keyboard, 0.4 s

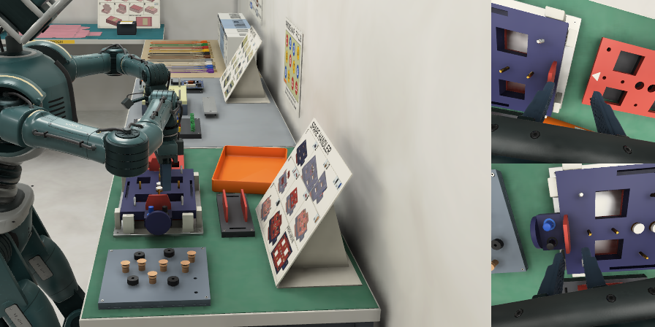R -189 650 1632, 0 100 0, -25 0 97, 26. L -244 651 1937, 1 100 0, -9 0 100, 54. Base. Camera 763, 1 34 94, 100 -2 0

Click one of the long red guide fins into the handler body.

R> d30 f1 w18 q16 L> a27 f11 w80 z36
